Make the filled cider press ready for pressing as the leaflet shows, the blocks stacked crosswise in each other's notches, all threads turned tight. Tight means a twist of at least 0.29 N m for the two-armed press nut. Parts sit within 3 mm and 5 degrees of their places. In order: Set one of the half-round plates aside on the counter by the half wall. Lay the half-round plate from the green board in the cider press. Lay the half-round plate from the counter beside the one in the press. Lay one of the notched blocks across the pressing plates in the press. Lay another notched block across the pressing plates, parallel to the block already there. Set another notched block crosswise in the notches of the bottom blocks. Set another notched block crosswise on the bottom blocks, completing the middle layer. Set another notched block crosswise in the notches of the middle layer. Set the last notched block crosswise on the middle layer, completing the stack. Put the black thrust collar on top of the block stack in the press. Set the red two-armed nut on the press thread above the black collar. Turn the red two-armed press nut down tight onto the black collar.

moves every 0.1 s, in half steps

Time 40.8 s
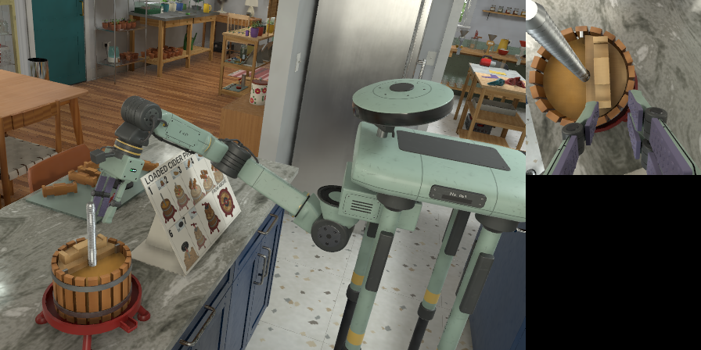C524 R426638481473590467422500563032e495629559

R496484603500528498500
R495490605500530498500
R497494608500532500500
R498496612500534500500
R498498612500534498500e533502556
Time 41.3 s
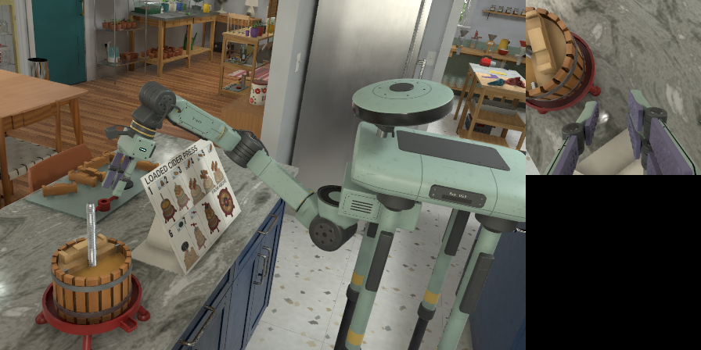C524 R425636509465590476443500582032e503627577

R501500609502536498500e534502552
R502502603502536500500
R504502603500538500500
R506504604500538498500
R507506600500538498500
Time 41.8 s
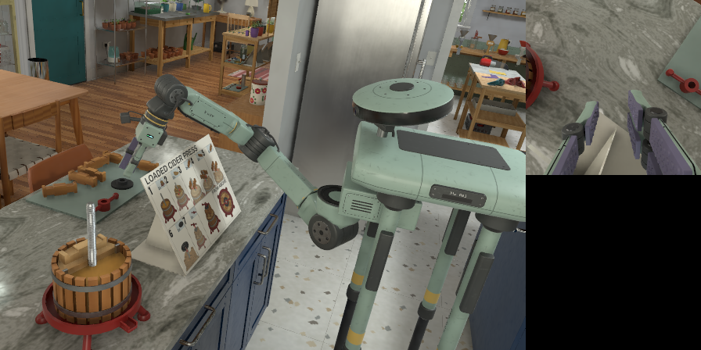C524 R426636538459591489475500597032e513627590

R510506596500536500500
R512506595500536500500
R512508593502538500506
R513508591502538498500
R515508591500538498500e530504523
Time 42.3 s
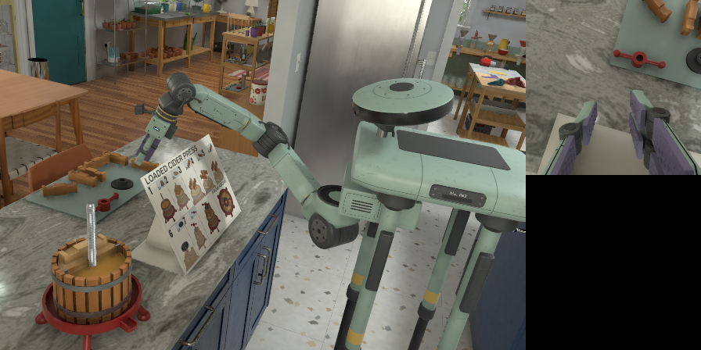C524 R429638564458591504509500600038e524627599

R516510594500538500500
R517510592500536500500
R517512592500538500500
R517512590500538500500
R519514590502536500500
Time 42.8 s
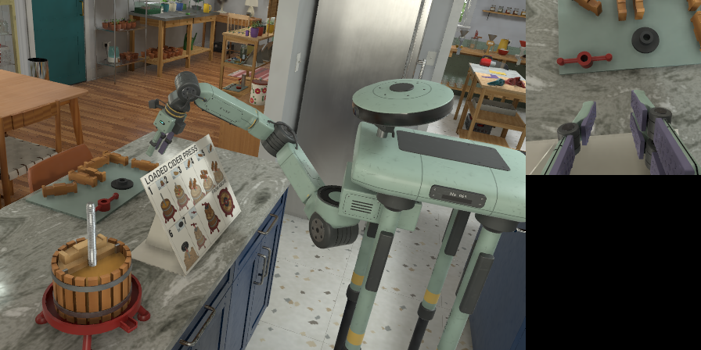C524 R433641588462591517543501590038e532627605

R521514593502538500500
R522514589500538500500
R523518591500538498500
R524520595500538500500
R524522597502536500500
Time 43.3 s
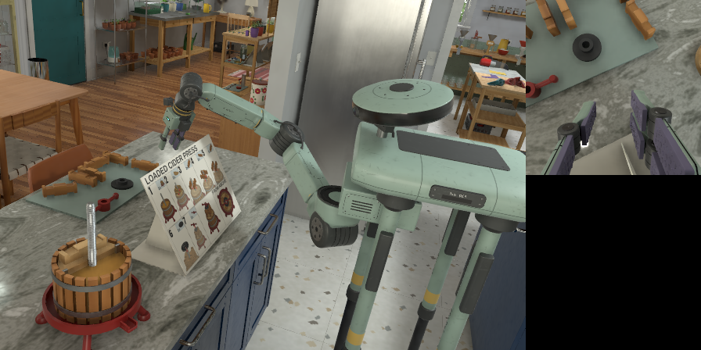C524 R439646614471591530572501569038e538628609

R526524598502536500500
R528526598500538500500e510516512
R529530601500538500500
R528534596500534500500
R530536597502534500500
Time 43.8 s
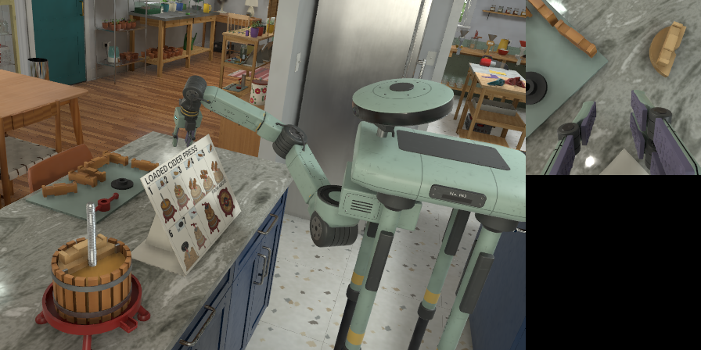C524 R447653640482591538591501541038e541632612

R530540597502532500500
R530544597502530500500
R529546592500528500500
R528550588500526500500
R525556583502524500500
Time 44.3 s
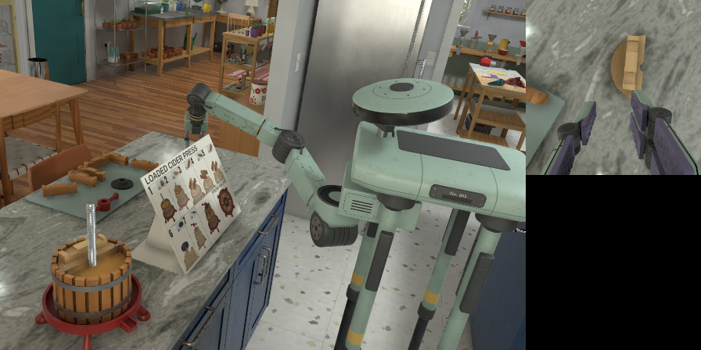C524 R455665666494591541599500515038e540637614

R521558572502516498500
R516558557502508500500
R511550535
R506538518
R501520506
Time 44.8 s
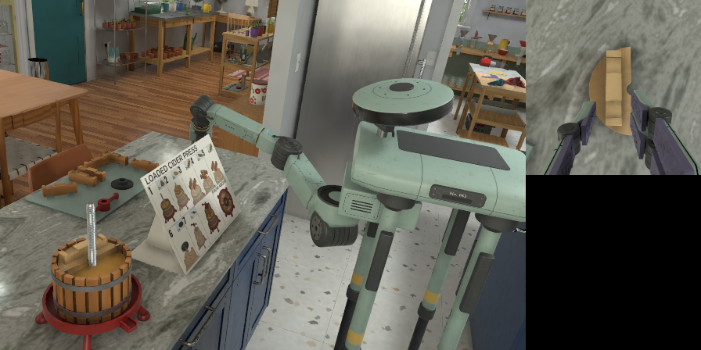C524 R459679679497591542600500506038e540644616

R500508502500500500500
hold
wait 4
R500498498
hold
hold
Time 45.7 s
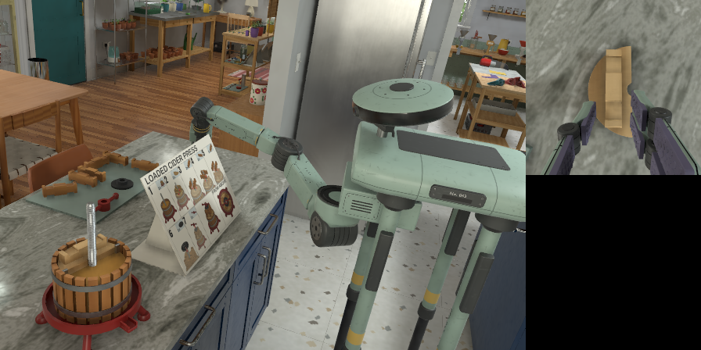C524 R459680679497591542600500506038e541644616

hold
R500512500
R500526500
R500536500
R500538500
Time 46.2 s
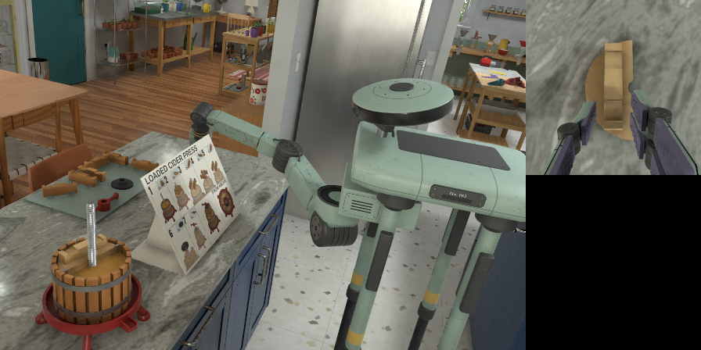C524 R459686679497591542600500506038e542647617

R500534500
R500526500
R500512500
hold
R500500500
R500500500500500500462
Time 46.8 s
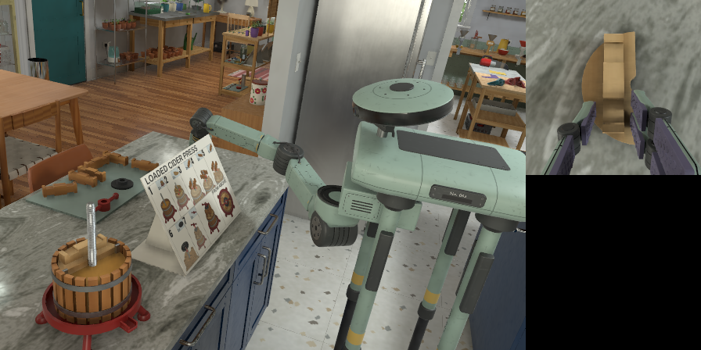C524 R459690679497591542600500506038e543649618

hold
hold
hold
hold
hold
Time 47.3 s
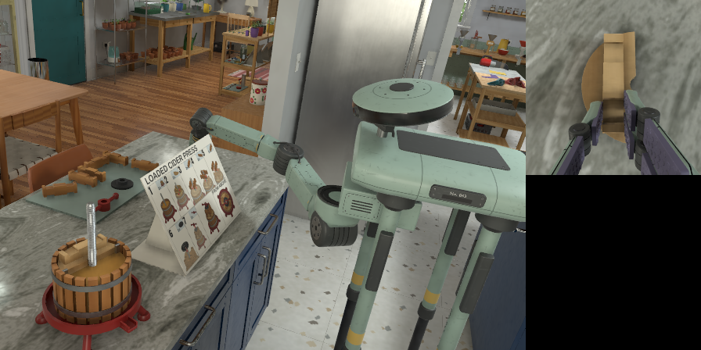C524 R459690679497591542600500506022e543649618

hold
hold
hold
hold
R500478500
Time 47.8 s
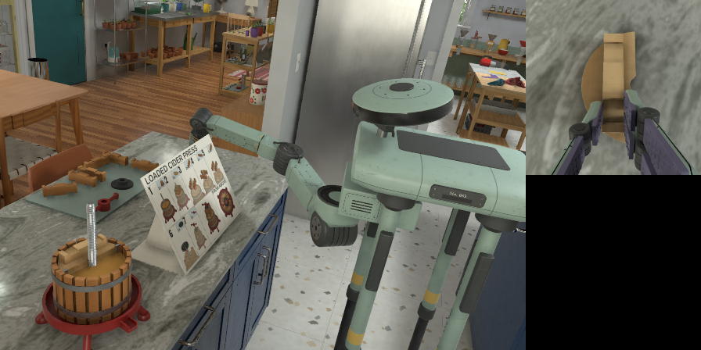C524 R459690679497591542600500506022e543649618

R500456500
R499438496
R498434491500496498500
R493428474500488498500
R490422453500482500500
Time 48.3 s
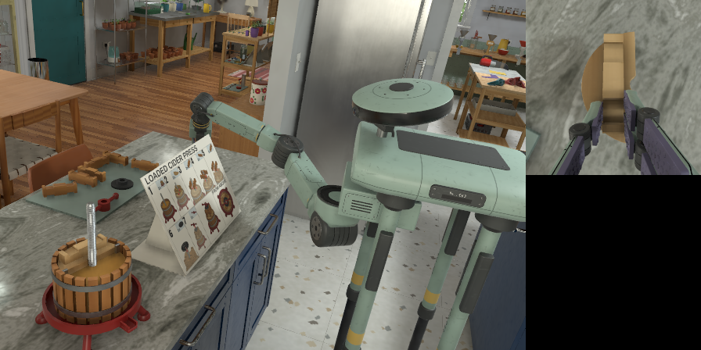C524 R458673675495591542599500512022e541642615

R487418438502476500500
R486422432500474500500
R485422427500472500500
R486424425500470500500e510472492
R486424421500466500500
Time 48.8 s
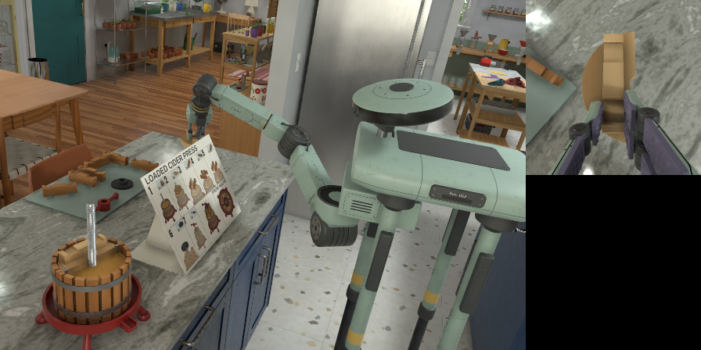C524 R454652656484590540593500538022e545632614

R487428419498466500500
R487430417498466500500
R490434414500466500500
R491436410500464500500
R493440408500462500500
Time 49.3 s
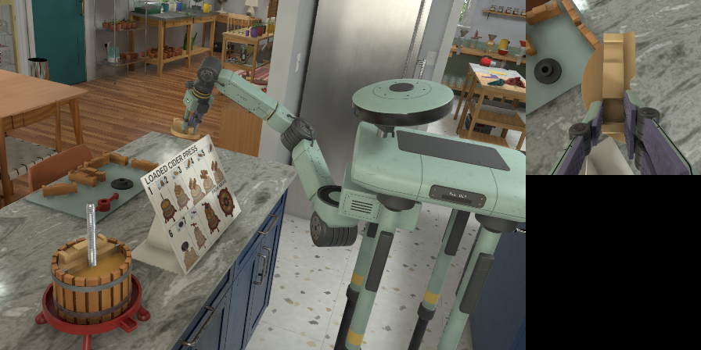C524 R452633633472590533576500566022e547624610

R494446407498462500500
R497452403498462500500
R497456401500462500500
R499460400500462500500
R501466400498464500500
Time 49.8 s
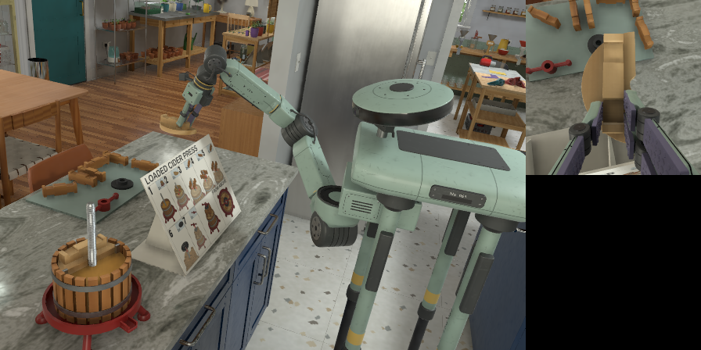C524 R451621606462590521548500588022e547619607

R504470398498464500500e485496493
R505474395500462500500
R505478395500462500500
R507482393498462500500
R509486393498462500500
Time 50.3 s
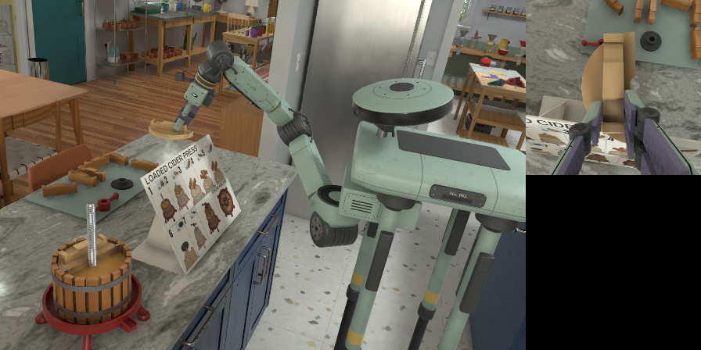C524 R453615578458590506515500599022e543617605

R509490393500462500500
R512492390500462500500
R513496392498466500500
R514500390498464500500
R514504390498466500500e460506479
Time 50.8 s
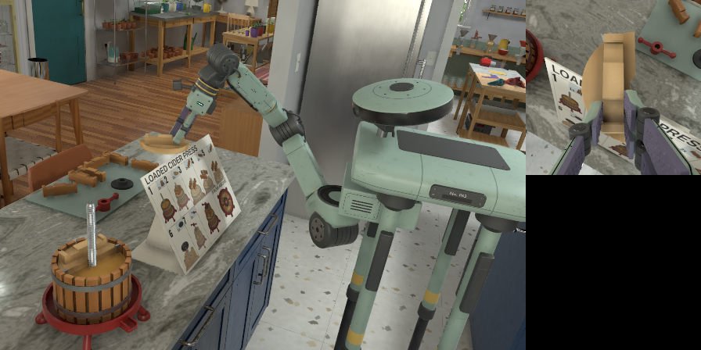C524 R456614548458590492481500598022e535616600

R513506392500468500500
R513510394500468500500
R515512393498468500500
R516516391498468500500
R513516392498470500500
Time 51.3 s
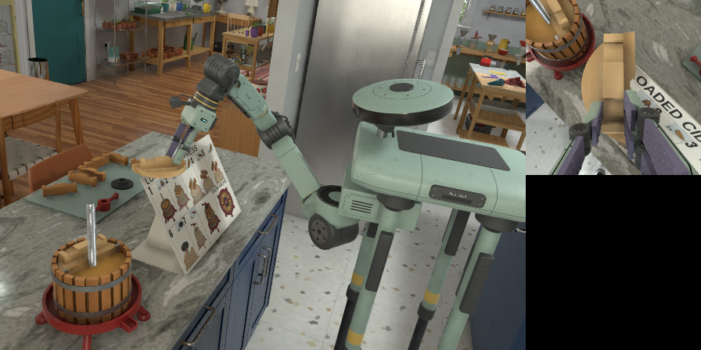C524 R460617519463591480453500588022e525616593

R513518392500472500500
R513520392500472500500
R509522395498474500500e449510452
R505522395498476500500e433528442
R498526395498478502500e434526436
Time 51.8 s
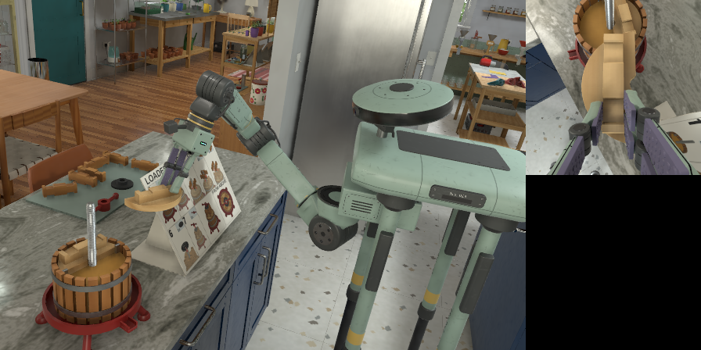C524 R463623490469591472433501574022e511618579

R490528397500478502500e449516436
R476532405500480500500
R460538411498482500500
R440540428498482502500
R428542445498484502500
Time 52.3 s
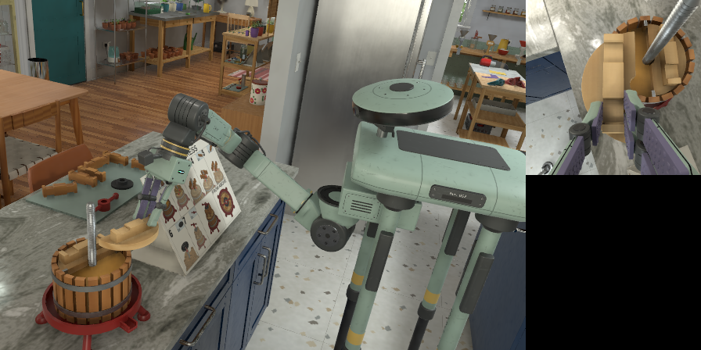C524 R453633467475591467421501561022e499622561

R427542461500488502500
R436540476500492502500
R454534488
R472528496
R485516501
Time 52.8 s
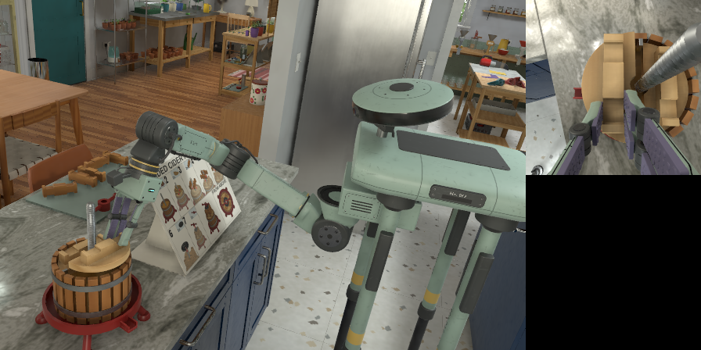C524 R440643461477591465418501557022e493628553

hold
hold
hold
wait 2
R493504503498500500500
R487510505
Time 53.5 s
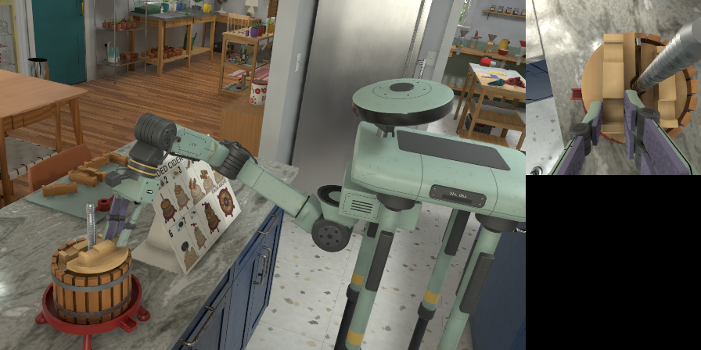C524 R439644462477591465418501557022e493629553

R489512504498500502500
R496512501
R500516500
R502522500
R500522500
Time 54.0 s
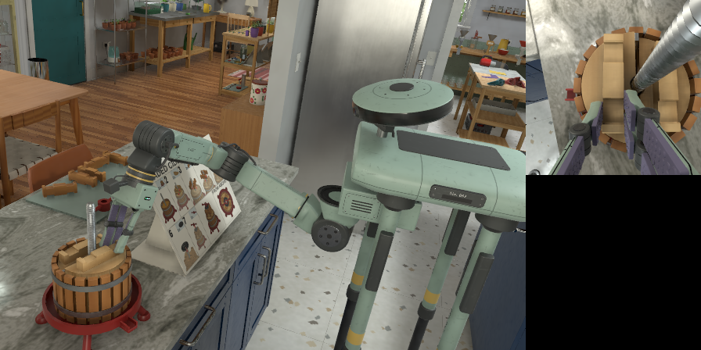C524 R438648462476590464418501557022e493632555

R500520500
R500514500
R500512500
hold
hold
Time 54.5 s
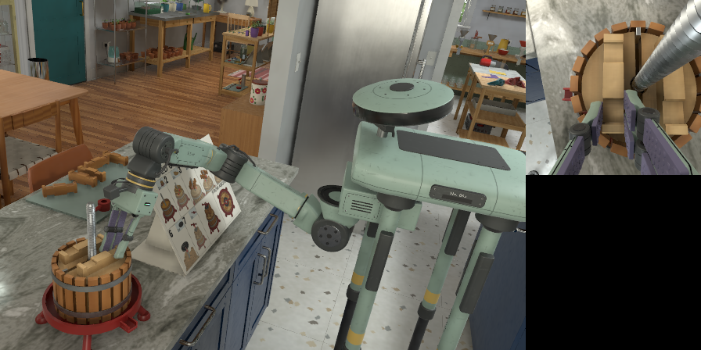C524 R438651462476590464418500557022e492633557

R500504500500500498510
hold
hold
hold
hold
hold
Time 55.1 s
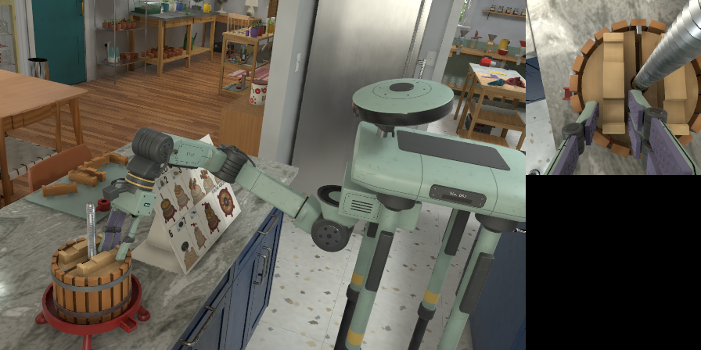C524 R438652462477590464418501557032e492633556

R505482507
R511462517
R513448525
R513444534500502500500
R511444554500506500500
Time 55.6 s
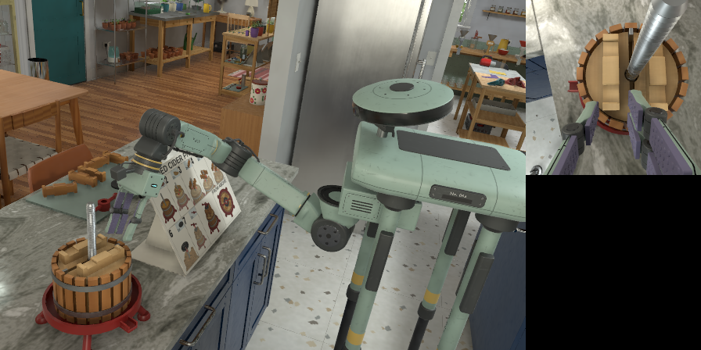C524 R441640469476590465418501558032e495629559

R508442577498510502500e523484546
R504448593498512502500
R501452600498512502500
R499458600500512502500
R499464606500514500500
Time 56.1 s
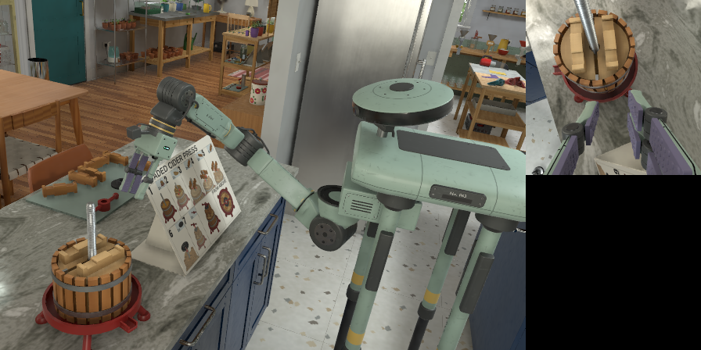C524 R441627494470589466425501567032e502625573

R497472606498516500500
R495478607498516502500
R495486609500516502500
R495492609500518502500
R494500611500518502500e536516551
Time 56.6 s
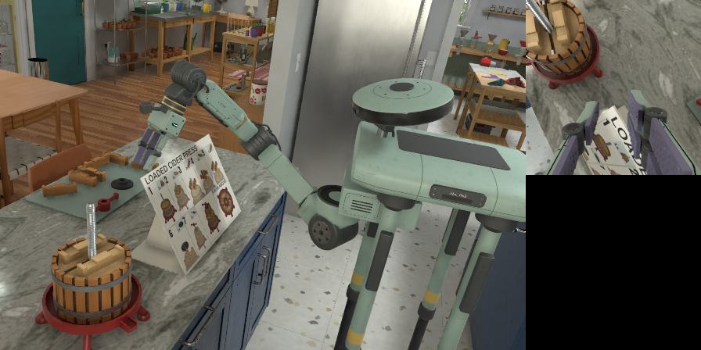C524 R440623524464588469437501578032e513626589

R493506609500518502500e534522548
R490512610500520502500
R490516610499520504506
R490520610499522504500
R491524609499522504500
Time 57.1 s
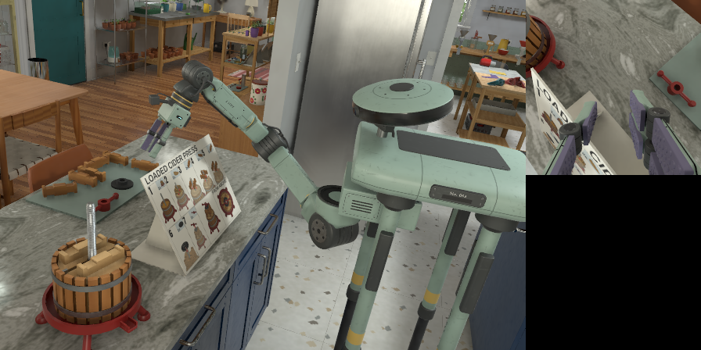C524 R438627554456586475452501588038e524632602

R489526606500522502500
R489526608500522502500
R488526610499522504500
R491528609499522504500
R491530609499522504500e527528524
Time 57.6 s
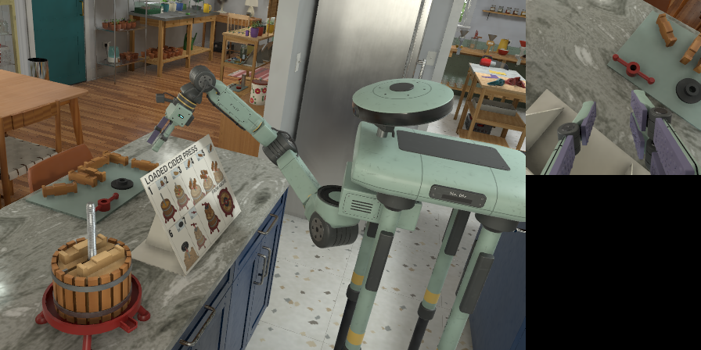C524 R435634583449585484471501596038e533638611

R489530606499522504500e522530521
R487532608501522504500
R486532603501522504500
R485534605501522504500
R485538605499522504500
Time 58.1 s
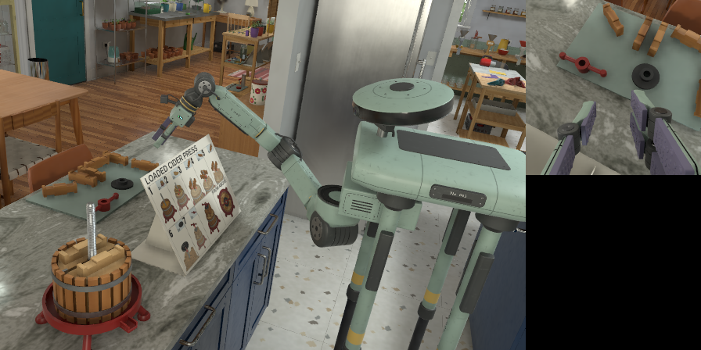C524 R431643611444583494490501600038e539644615

R484540603501520504500
R482544602501520504500
R478546600502520502500
R477548595502520502500
R475554595501518504500
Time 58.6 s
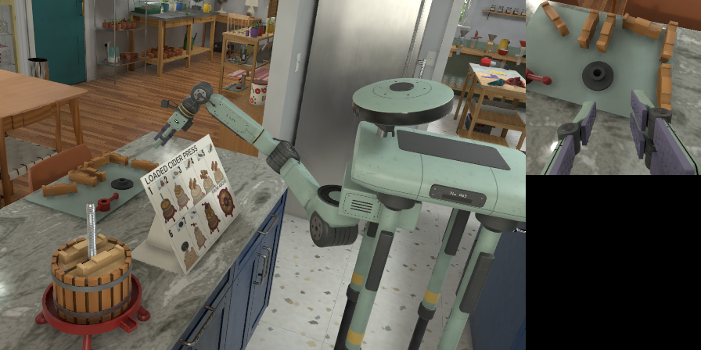C524 R426655638442581504508501600038e538649616

R476558593501518504500
R474562591501516504500
R472562580503514503500
R476564571503510503500
R479560557502506502500
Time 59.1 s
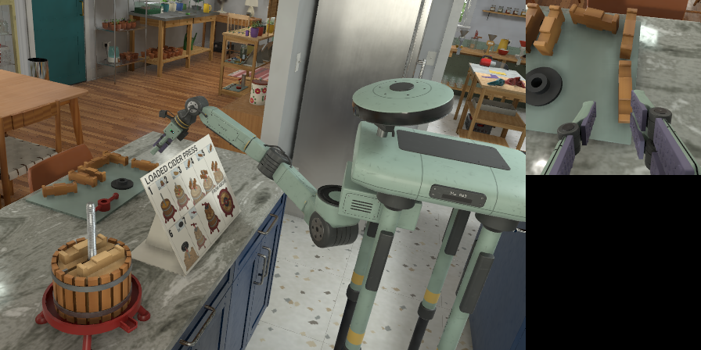C524 R419673661441580511520501598038e531654613

R486552538
R490538518
R495522505
hold
hold
